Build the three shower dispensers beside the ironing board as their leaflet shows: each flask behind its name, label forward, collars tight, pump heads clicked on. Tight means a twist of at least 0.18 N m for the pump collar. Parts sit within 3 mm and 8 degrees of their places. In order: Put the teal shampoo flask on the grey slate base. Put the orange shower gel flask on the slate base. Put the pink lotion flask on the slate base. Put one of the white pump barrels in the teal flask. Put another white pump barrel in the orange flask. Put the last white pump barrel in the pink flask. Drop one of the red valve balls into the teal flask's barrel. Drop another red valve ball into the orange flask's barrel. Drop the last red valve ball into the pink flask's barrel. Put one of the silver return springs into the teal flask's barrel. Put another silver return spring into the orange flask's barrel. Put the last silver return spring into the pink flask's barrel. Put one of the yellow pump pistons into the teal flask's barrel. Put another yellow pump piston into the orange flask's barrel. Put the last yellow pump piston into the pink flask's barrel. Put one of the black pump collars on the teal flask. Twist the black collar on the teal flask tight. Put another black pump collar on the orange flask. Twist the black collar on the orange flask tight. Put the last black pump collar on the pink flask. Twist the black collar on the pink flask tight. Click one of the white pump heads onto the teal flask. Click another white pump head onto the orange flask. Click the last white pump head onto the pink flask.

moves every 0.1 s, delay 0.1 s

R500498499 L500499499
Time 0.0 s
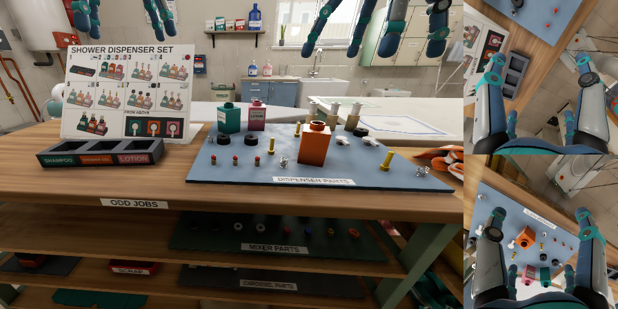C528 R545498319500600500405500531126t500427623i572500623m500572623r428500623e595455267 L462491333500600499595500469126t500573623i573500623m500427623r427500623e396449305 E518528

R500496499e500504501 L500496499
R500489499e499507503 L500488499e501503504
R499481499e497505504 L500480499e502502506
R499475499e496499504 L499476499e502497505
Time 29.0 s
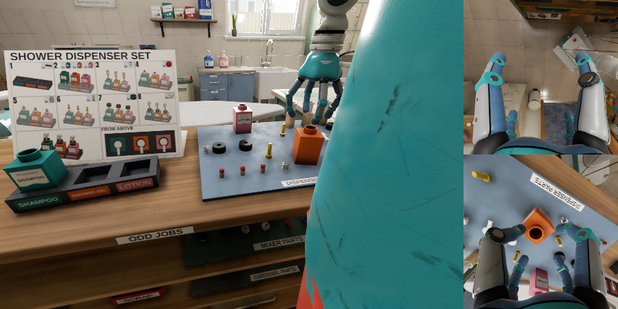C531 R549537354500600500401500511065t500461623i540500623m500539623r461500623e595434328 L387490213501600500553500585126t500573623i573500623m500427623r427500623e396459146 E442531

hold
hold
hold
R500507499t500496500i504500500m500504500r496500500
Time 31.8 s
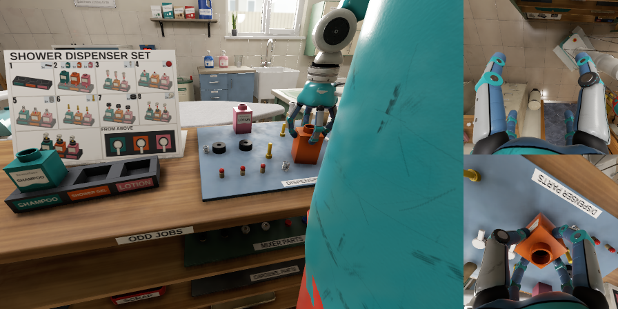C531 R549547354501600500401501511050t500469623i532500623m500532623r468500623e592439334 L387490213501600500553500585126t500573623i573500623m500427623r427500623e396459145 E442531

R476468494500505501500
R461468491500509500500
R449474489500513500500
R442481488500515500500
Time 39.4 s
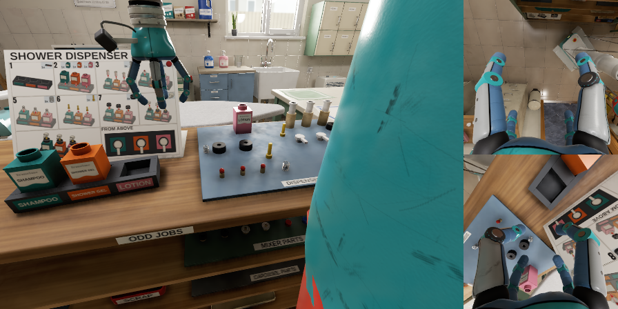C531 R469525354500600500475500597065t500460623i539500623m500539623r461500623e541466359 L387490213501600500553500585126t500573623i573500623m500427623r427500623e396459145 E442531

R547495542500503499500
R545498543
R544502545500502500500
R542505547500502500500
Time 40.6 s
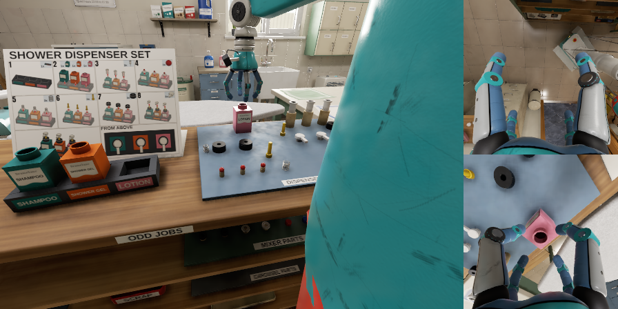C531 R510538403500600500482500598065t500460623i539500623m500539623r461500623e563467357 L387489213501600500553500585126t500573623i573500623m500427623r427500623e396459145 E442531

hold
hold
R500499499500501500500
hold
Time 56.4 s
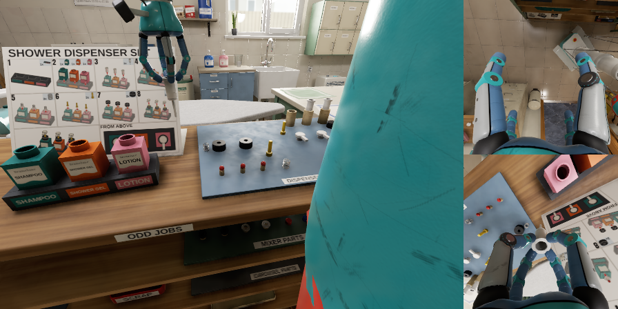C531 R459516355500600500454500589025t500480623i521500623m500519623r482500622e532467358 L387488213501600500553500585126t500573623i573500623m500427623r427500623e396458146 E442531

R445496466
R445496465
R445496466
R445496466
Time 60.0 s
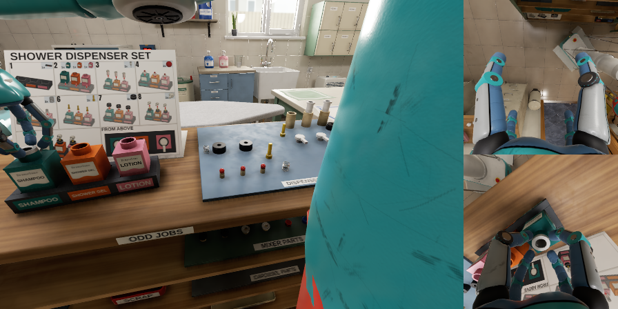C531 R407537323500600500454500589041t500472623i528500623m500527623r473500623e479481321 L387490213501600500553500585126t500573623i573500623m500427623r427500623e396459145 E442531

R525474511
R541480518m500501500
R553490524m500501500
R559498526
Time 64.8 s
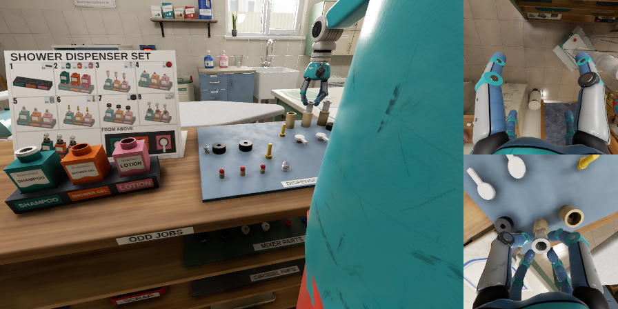C531 R572545415500600500454500589031t500478623i522500623m500522623r479500623e582461350 L387490213501600500553500585126t500573623i573500623m500427623r427500623e396459145 E442531

Rt500504500i496500500m500495500r505500500
Rt500502500i501500500m500495500r501500500
Ri496500498m500497498r504500498
Rt500505497i491500496m500492496r509500495
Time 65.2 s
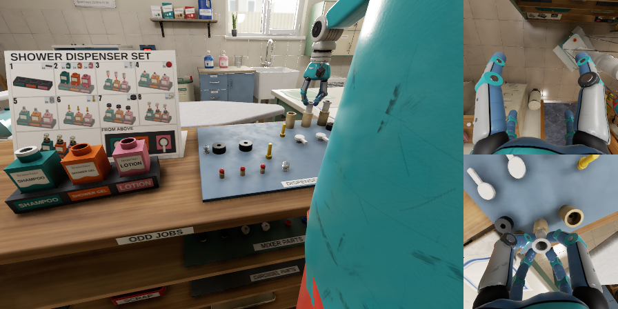C531 R572545415500600500454500589027t500480623i522500623m500520624r481500624e582461350 L387490213501600500553500585126t500573623i573500623m500427623r427500623e396459145 E442531

Rt500506497i489500496m500491496r510500495
R500498500r509500496
R500488499i491500497m500492497
R500474499
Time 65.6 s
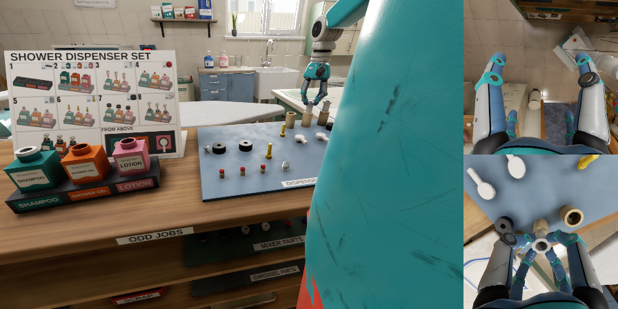C531 R572542415500600500454500589026t500481622i521500623m500520623r482500623e582460349 L387490213501600500553500585126t500573623i573500623m500427623r427500623e396459145 E442531

R499458498
R496448496i490500496
R481453488m500491496r509500496
R464467478t500506497
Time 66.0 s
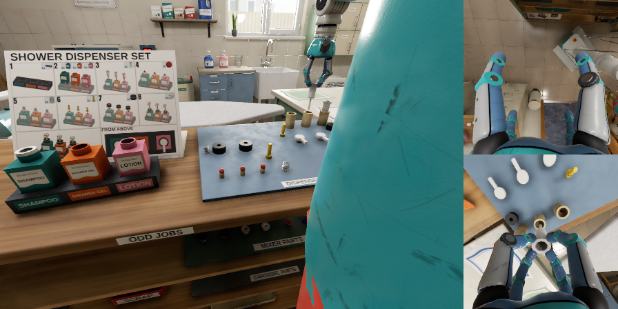C531 R566523411500600500454500589026t500481622i521500623m500519623r482500623e584450345 L387490213501600500553500585126t500573623i573500623m500427623r427500623e396459145 E442531

R452483471i489500495r510500496
R447494469
R445500468m500490496
R445501467t500507498
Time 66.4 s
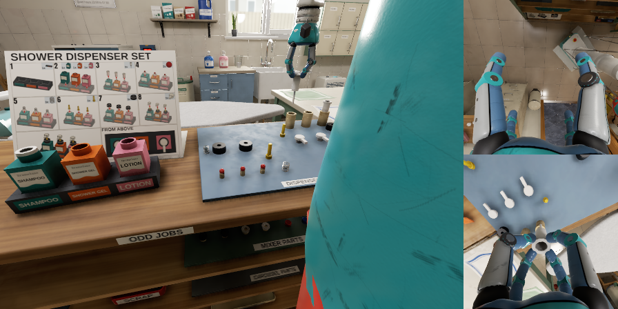C531 R543521398500600500454500589025t500481622i520500622m500519623r482500623e585445342 L387490213501600500553500585126t500573623i573500623m500427623r427500623e396459145 E442531

R445500467t500507497r511500495
R445499467i489499495
R446498467
R446497467i488499495m500489495r512499495e481519516
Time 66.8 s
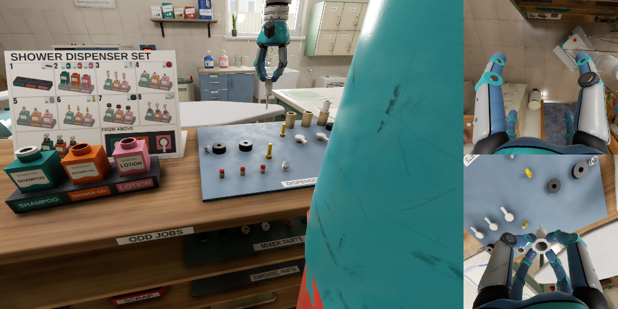C531 R522521385500600500454500589025t500481622i520500622m500519623r482500623e581451347 L387490213501600500553500585126t500573623i573500623m500427623r427500623e396459145 E442531

R445497468t500508497i488499495r512499495
R444496468i488499495r512499495
R446497467i488499495m501488495r512499495
R446496467
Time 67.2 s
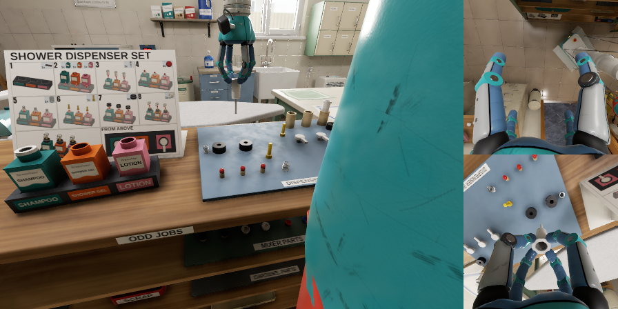C531 R498520371500600500454500589025t500481623i520500622m500519622r482500623e568460355 L387490213501600500553500585126t500573623i573500623m500427623r427500623e396459145 E442531

R445495467
R445495467
R445495467
R446495467
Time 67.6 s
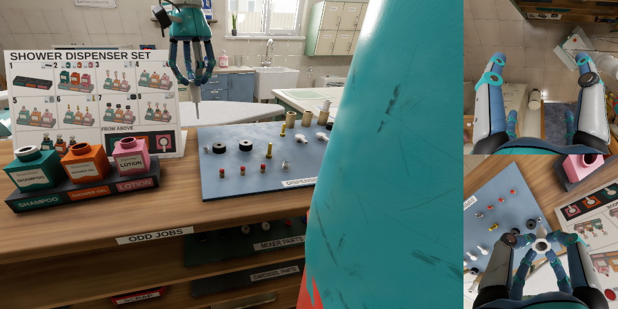C531 R470518355500600500454501589025t500481623i520500622m500519622r482500623e546469359 L387490213501600500553500585126t500573623i573500623m500427623r427500623e396459145 E442531

R446495467e443507496
R446495467
R446495467
R446495467
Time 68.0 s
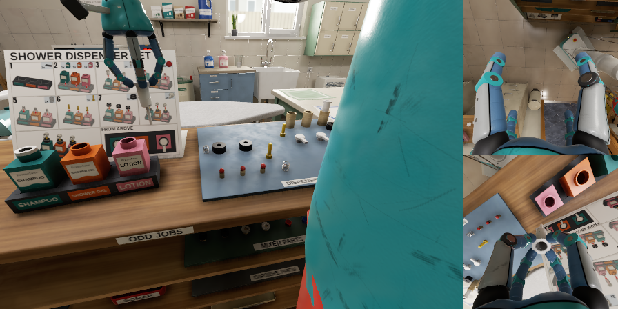C531 R450516342500600500454501589025t500481623i520500622m500519622r482500623e520472355 L387490213501600500553500585126t500573623i573500623m500427623r427500623e396459145 E442531

R449496468
R452497470
R463502477
R476507484
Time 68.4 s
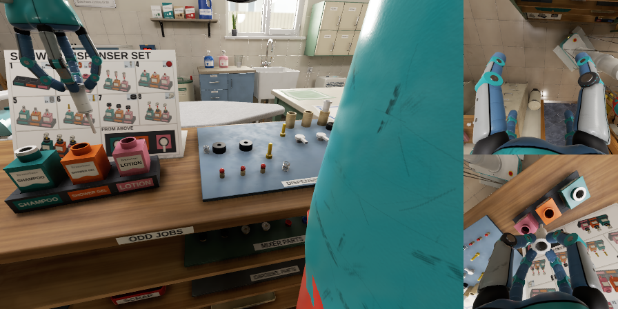C531 R429516330501600500454500589025t500481623i520500622m500519622r482500623e499472344 L387490213501600500553500585126t500573623i573500623m500427623r427500623e396459145 E442531

R488507492
Rt500508496i488499495m501489495r512499495
Ri488499495m501489495r512499495
Ri488499495m501489495r512499495
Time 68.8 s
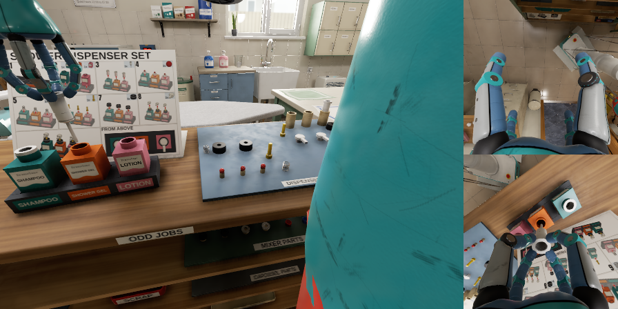C531 R426518328500600500454500589025t500481622i520500622m500519622r482500623e496473342 L387490213501600500553500585126t500573623i573500623m500427623r427500623e396459145 E442531

Ri488499495m501489495r512499494
R501505500i488499495m501489495r512499494
R502513500i488499495m501489495r512499494
R502519499i488499495m501489495r512499495
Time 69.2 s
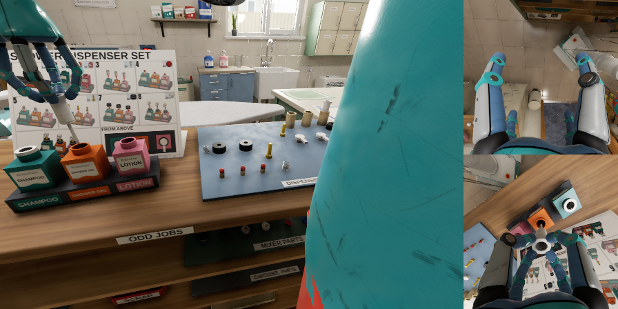C531 R426522328500600500454500589025t500481622i520500622m500519622r482500623e497475342 L387490213501600500553500585126t500573623i573500623m500427623r427500623e396459145 E442531

R502521499i488499495m501489495r512499495
R501520500i488499495m501489495r512499495e501508500
R501516500i488498495m501489495r512498495
R501513499i488498495m501489495r512498495
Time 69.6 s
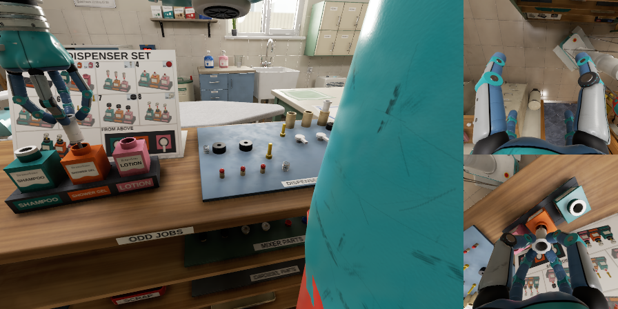C531 R426530328500600500454500589025t500481622i520500622m500519622r482500623e497479342 L387490213501600500553500585126t500573623i573500623m500427623r427500623e396459145 E442531

R501514499i488498495m501489495r512498495
R501516500i488498495m501489495r512498494
R500518500i488498495m501489495r512498494
R501517499i488498495m501489495r512498495
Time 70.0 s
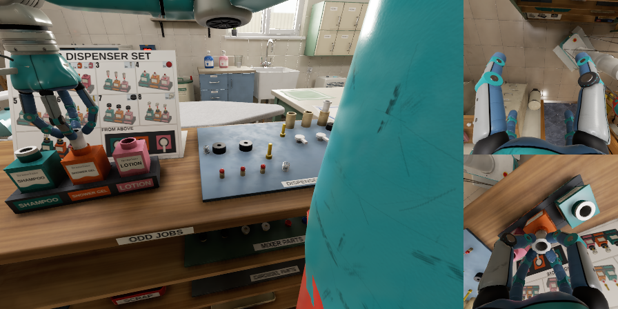C531 R426538328500600500454500589025t500481622i520500622m500519622r482500623e497483342 L387490213501600500553500585126t500573623i573500623m500427623r427500623e396459145 E442531

R501514499i488498495m501489495r512498495
R501508500i488498495m501489495r512498495
Ri488498495m501489495r512498495
Ri488498495m501489495r512498495
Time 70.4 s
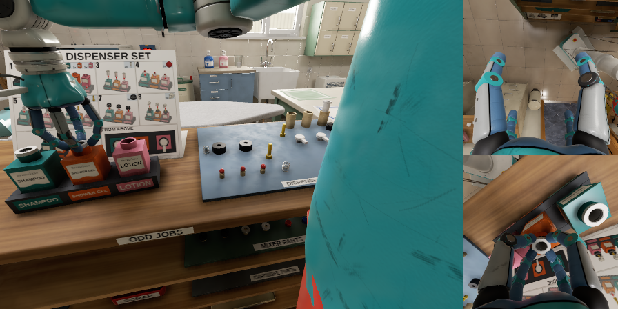C531 R426542328500600500454500589025t500481622i520500622m500519622r482500623e497485341 L387490213501600500553500585126t500573623i573500623m500427623r427500623e396459145 E442531

Ri488498495m501489495r512498495
Rt500507497i489498496m501490496r510498496
Rt500503499i495499499m500496499r504499499
R501498499t500499500i501500500m500501500r499500500
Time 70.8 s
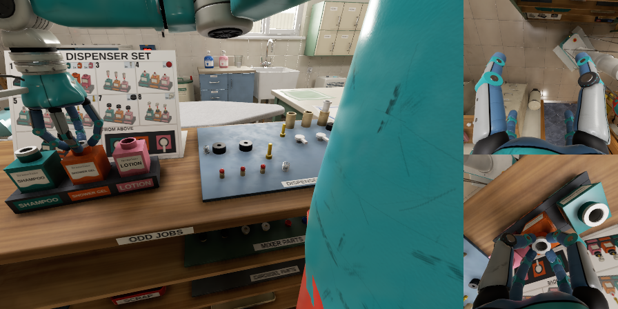C531 R426542328500600500454500589026t500481623i521500623m500520623r482500623e497485341 L387490213501600500553500585126t500573623i573500623m500427623r427500623e396459145 E442531

R501497499t500498500i502500500m500502500r498500500
Rt500497500i503500500m500503500r497500500
R500496500t500496500i504500500m500504500r496500500
R501495500t500494500i506500500m500506500r492500500
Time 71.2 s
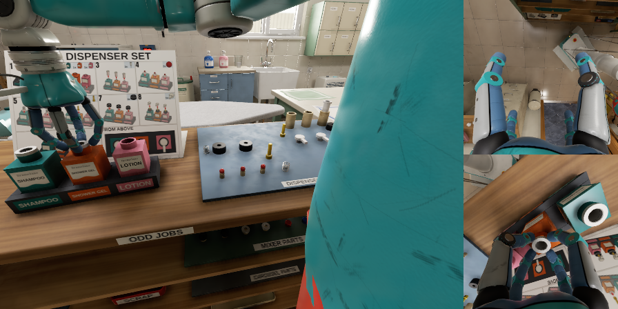C531 R426542328500600500454500589032t500477623i524500623m500523623r478500623e497485341 L387490213501600500553500585126t500573623i573500623m500427623r427500623e396459145 E442531

R504486501t500495500
R508475503t500496500i503500500m500504500
R522473511
R539479520
